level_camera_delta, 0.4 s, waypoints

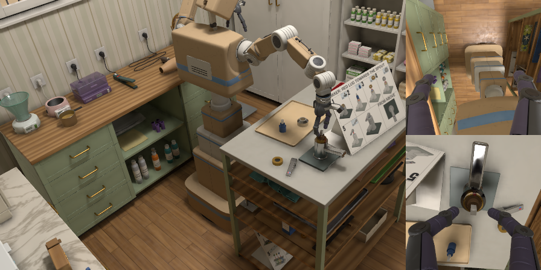R 371 1027 1370, 0 100 -1, -67 -1 -74, 46, tips 0 -31 146, 0 31 147. L 82 888 2316, 0 100 0, 69 0 -73, 126, tips 0 75 146, 0 -74 147. Base. Camera 2035, -8 58 81, 99 14 0

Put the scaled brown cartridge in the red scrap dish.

R500525500500500500468t500510498i500486496 L500500500 B500500500
